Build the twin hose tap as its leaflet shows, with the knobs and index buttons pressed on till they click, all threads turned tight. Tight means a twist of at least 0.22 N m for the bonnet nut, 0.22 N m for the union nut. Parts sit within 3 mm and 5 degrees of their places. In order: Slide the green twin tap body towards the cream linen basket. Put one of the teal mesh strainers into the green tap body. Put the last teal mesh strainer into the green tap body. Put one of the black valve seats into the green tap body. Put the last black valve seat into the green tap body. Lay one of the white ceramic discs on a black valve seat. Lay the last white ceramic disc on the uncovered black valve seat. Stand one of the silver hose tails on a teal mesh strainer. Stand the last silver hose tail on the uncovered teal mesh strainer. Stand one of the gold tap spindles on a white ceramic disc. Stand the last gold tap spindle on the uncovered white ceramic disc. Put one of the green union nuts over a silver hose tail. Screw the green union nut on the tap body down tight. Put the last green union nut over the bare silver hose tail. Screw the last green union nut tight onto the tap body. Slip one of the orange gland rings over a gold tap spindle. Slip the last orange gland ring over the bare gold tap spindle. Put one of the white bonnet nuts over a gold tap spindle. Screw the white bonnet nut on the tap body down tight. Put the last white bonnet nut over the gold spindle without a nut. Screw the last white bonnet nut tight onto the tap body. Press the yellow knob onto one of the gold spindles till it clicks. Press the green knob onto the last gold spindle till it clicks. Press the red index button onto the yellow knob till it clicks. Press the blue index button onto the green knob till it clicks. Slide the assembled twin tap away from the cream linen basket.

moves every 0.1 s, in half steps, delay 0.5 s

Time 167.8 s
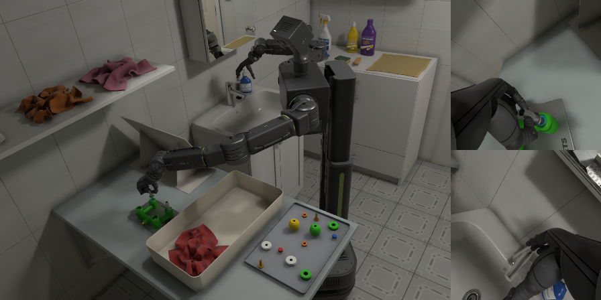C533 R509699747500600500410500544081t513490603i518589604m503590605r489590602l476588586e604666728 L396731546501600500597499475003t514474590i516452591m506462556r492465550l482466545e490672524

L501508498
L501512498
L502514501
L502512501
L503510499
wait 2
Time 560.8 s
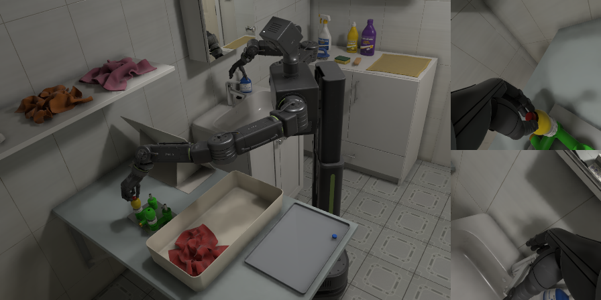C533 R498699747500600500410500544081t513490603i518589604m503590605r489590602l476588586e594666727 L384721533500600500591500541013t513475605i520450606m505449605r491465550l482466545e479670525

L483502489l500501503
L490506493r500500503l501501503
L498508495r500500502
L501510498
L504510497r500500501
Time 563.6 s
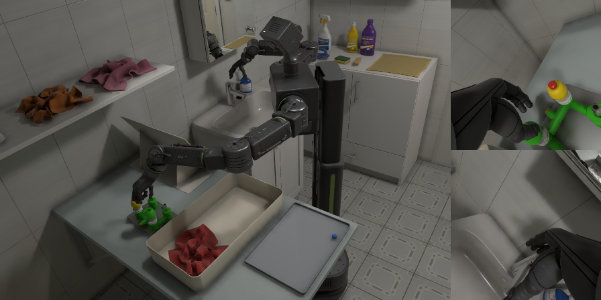C533 R499699747500600500410500544081t513490603i518589604m503590605r489590602l476588586e594665727 L399717523500600500592500540026t513480604i520441605m505441605r491466555l482468550e491666507

B490498513
B479495526
B467492540
B457489552
B450487561
B445485569
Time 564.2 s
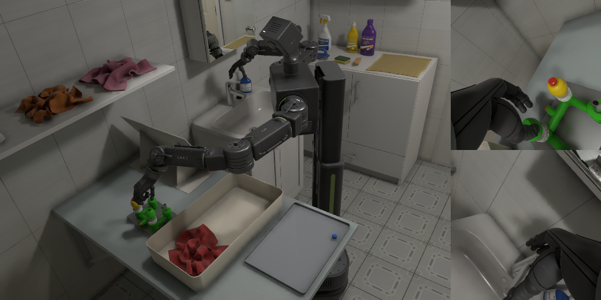C533 R498699747500600500410500544081t513490603i518589604m503590605r489590602l476588586e594665727 L400717522501600500591499541026t513480604i520441605m505441605r491466555l482468550e493666506

B441484574
B439483576
B440484575
L503498503 B443485571
B448486564
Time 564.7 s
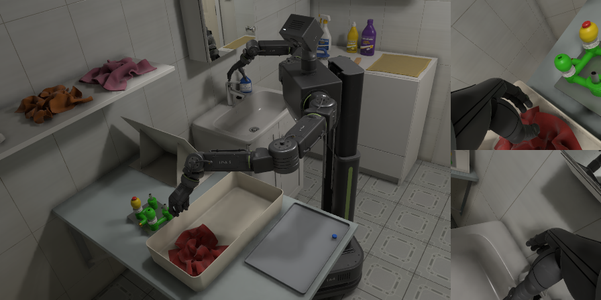C533 R497699738500600500404500527081t513490603i518589604m503590605r489590602l476588586e594666735 L441716499500600500583500556026t513480604i520441605m505441605r491466555l482468550e529666500

B455488556
B464491545
B474494532
B485496518
hold
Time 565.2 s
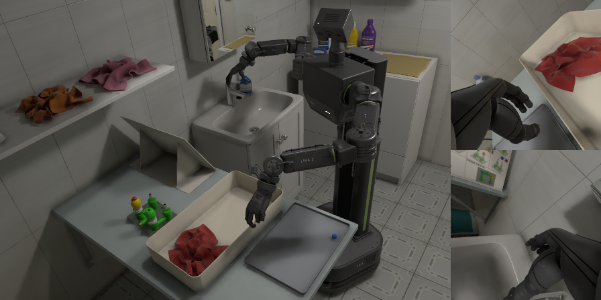C533 R496699725500600500400500500081t513490603i518589604m503590605r489590602l476588586e590665749 L507717480500600500564500577026t513480604i520441605m505441605r491466555l482468550e591666505

hold
hold
hold
hold
hold
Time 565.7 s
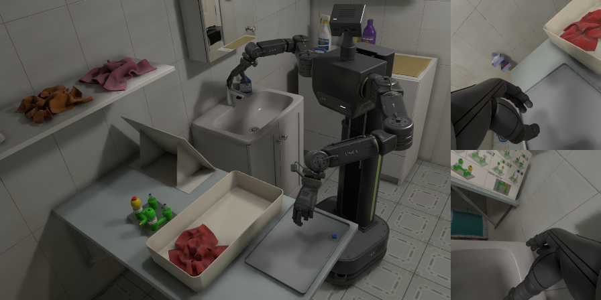C533 R497699720500600500401500487081t513490603i518589604m503590605r489590602l476588586e586665756 L539716478500600500554500584026t513480604i520441605m505441605r491466555l482468550e624666515

hold
hold
L517508502
L537518505
L562530510
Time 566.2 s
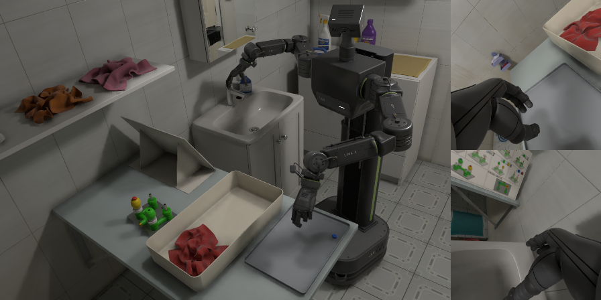C533 R496699720500600500401500488081t513490603i518589604m503590605r489590602l476588586e586665756 L538717478501600500554499584026t513480604i520441605m505441605r491466555l482468550e624666515

L580542514500502500500
L593552516
L598558518501504502500
L595560517
L585558516
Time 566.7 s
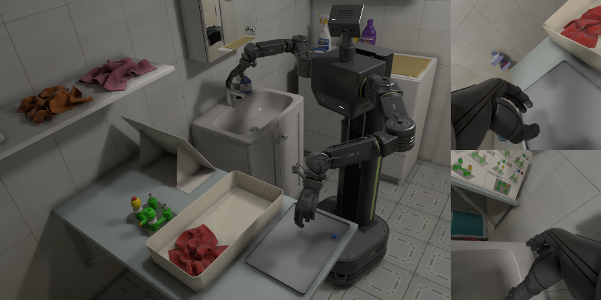C533 R496700720500600500401500487081t513490603i518589604m503590605r489590602l476588586e586665756 L541719478501600500554500584026t513480604i520441605m505441605r491466555l482468550e627667515

L568554513502502499500
L553550510
L533544507
L521536505
L511524503
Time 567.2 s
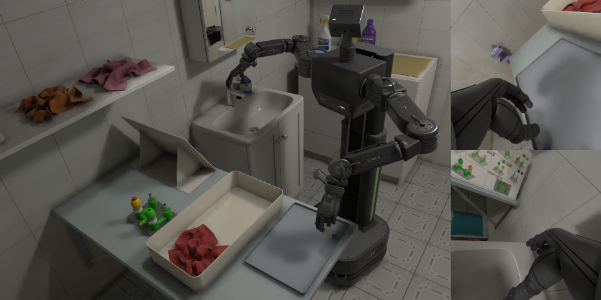C533 R496699720500600500401500488081t513490603i518589604m503590605r489590602l476588586e586665756 L560730482500600500556501583026t513480604i520441605m505441605r491466555l482468550e645670514

hold
hold
L503500501
hold
hold
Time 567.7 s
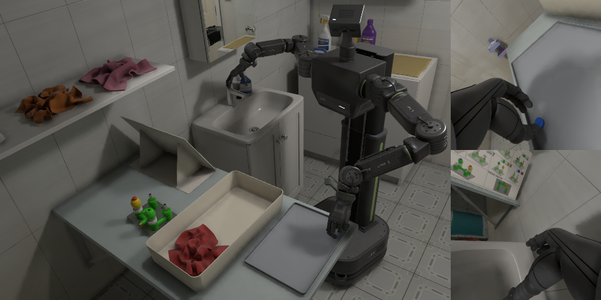C533 R496699720500600500401500488081t513490603i518589604m503590605r489590602l476588586e586665756 L568740483500600500556500583026t513480604i520441605m505441605r491466555l482468550e653672515

L501508502498502501500
L502518504
L502524504e490500498
L501522502e490500498
L500516500
L501512502
L503506501
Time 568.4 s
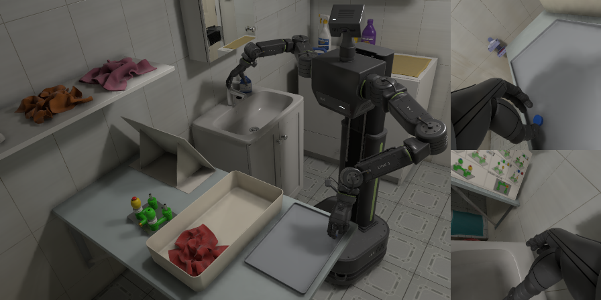C533 R496699720500600500401500488081t513490603i518589604m503590605r489590602l476588586e586665756 L569741483500600500556500583026t513480604i520441605m505441605r491466555l482468550e653673515

hold
hold
hold
Lt500496500i500506500m500505500
hold
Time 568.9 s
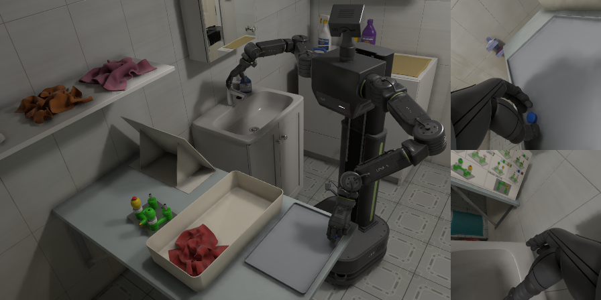C533 R496699720500600500401500488081t513490603i518589604m503590605r489590602l476588586e586665756 L569745484500600500557500582026t513480604i520441605m505441605r491466555l482468550e652673515

Li500506500m500505500
Lt500497500i500506500m500505500
Lt500497500i500506500m500505500
Li500506500m500505500
Lt500501500i500502499m500505500
Lt500498500i499503499m500501500
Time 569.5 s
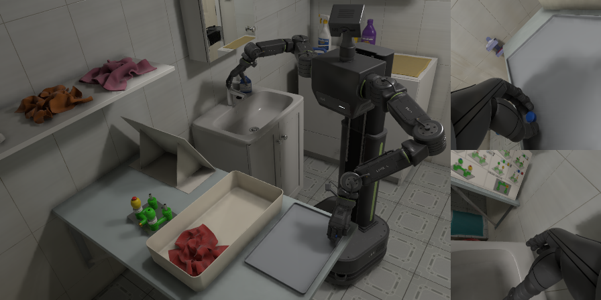C533 R496699720500600500401500488081t513490603i518589604m503590605r489590602l476588586e586665756 L569746484500600500557500582018t513477604i520446606m505445605r491466555l482468550e652673515

Lt501493498i499504498m500502498r500500499l500499499
Li499503499m500501498r500500497l500500498
L501494502m500502499
L501486502t500495499l500500498
L503474501r500499498
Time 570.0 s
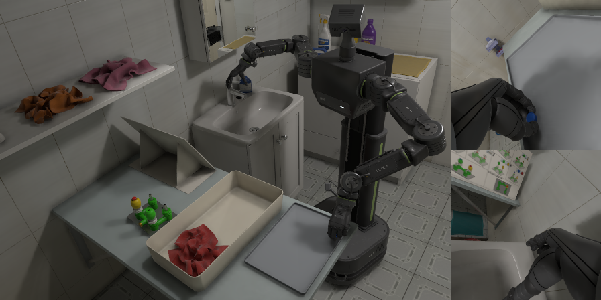C533 R496699720500600500401500488081t513490603i518589604m503590605r489590602l476588586e586665756 L569746484500600500557500582012t513477605i520452606m505451606r491466555l482468550e652673515

L503464501l500499499
L503452501
L501440502
L503428501
L503418501
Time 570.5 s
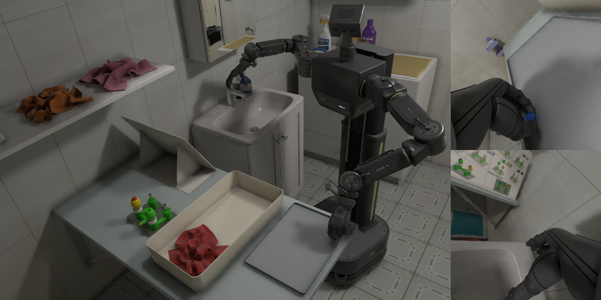C533 R496699720500600500401500488081t513490603i518589604m503590605r489590602l476588586e586665756 L569745484500600500557500582011t513475604i520452605m505451605r491466552l482467547e652673515

L503406501
L503396501t501494499l501500499
L501386502t501493499m500503499r500500499
L501382502i500504499
L503388501
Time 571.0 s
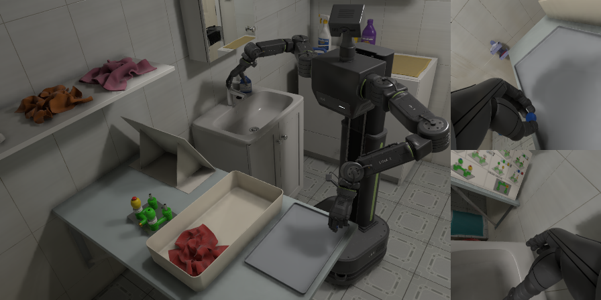C533 R496699720500600500401500488081t513490603i518589604m503590605r489590602l476588586e586665756 L569733484500600500557500582011t512475604i520452605m505451605r491465551l482466546e654670515

L503404501
L503430501e498480501
Le496484500
L501484502
hold
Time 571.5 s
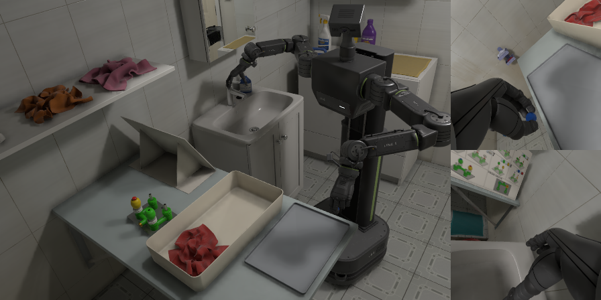C533 R496699720500600500401500488081t513490603i518589604m503590605r489590602l476588586e586665756 L569711484500600500557501582011t513475605i521452606m505451605r492465550l482466546e657666516

hold
hold
hold
B503501495
B508502485
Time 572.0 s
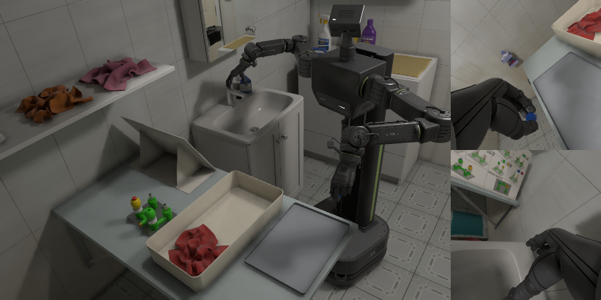C533 R496699720500600500401500488081t513490603i518589604m503590605r489590602l476588586e586665756 L569700484500600500557500582010t512475605i521453606m506451605r492465550l482466545e657662516

B514504474
B520506464
B525507455
B530508446
Lt502493498l500499499 B534508438
B537509431
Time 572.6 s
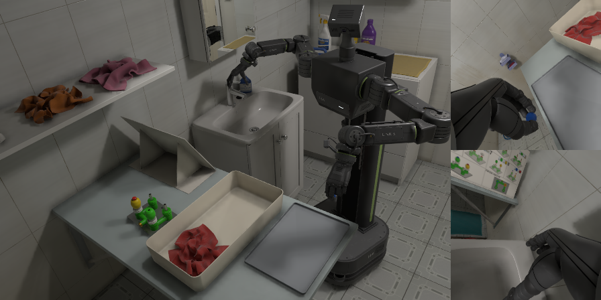C533 R498699722500600500400500490081t513490603i518589604m503590605r489590602l476588586e587665756 L563699484500600500559501581010t512475605i521453606m506451605r492465550l482466545e654662514

B540510426
B542510423
B544510420
B545511419
B544511420
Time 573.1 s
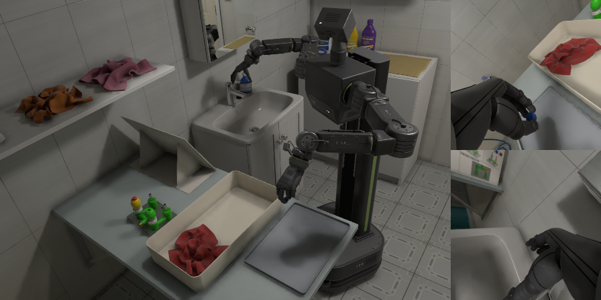C533 R503699734500600500400500510081t513490603i518589604m503590605r489590602l476588586e597666750 L522700488500600500574500568010t513475605i521452606m506451605r492465550l482466545e620662501

B542510422
B541509426
B538509431
B534509437
B530508444
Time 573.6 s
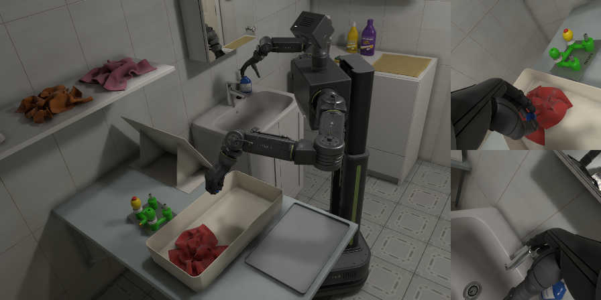C533 R517699750500600500408500538081t513490603i518589604m503590605r489590602l476588586e612666738 L463700509500600500590500543010t513475604i521452606m506451605r492465550l482466545e562662493

B526507453
B521506463
B515504473
B509502483
hold
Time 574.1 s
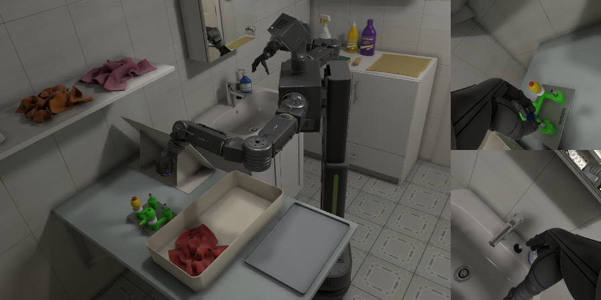C533 R532699760500600500421500561081t513490603i518589604m503590605r489590602l476588586e622666724 L418700542500600500598500519010t513475604i521452606m506451605r492465550l482466545e508662501

hold
hold
hold
hold
L500504482500494500500
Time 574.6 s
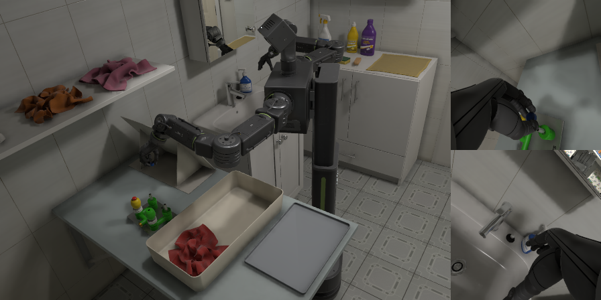C533 R539699764500600500428500569081t513490603i518589604m503590605r489590602l476588586e625666717 L402700558500600500600500508010t513475604i521452606m506451605r492465550l482466545e484662510

L500506461500488500500
L501508433500480500500
L499512414500474500500
L497518393500468500500
L496522385500466500500
